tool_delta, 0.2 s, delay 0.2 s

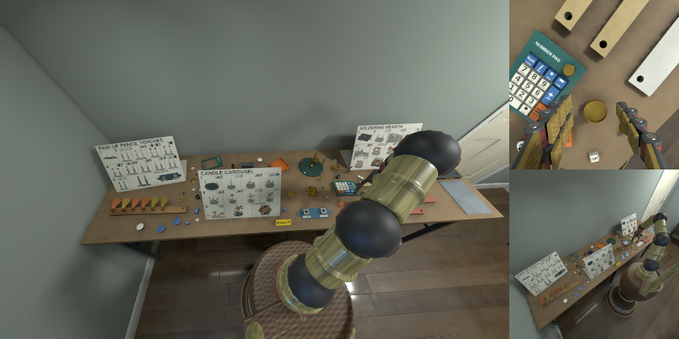R 615 848 475, -1 100 0, 69 0 -72, 59. Base. Camera 938, 0 79 61, 100 0 0

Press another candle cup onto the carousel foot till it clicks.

R499500504500500500500 B500500500
